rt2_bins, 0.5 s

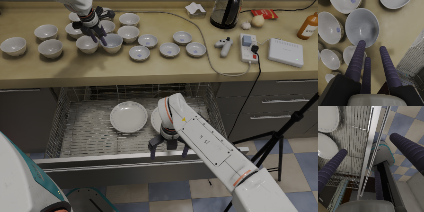R 480 -158 285, 0 0 -100, 26 -97 0, 116. L 653 381 400, 34 10 -94, -21 -96 -17, 42. Camera 171 -338 1022, 48 36 -80, 65 -76 4

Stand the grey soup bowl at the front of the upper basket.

0 172 59 148 127 127 128 0 131 126 123 129 124 125 162
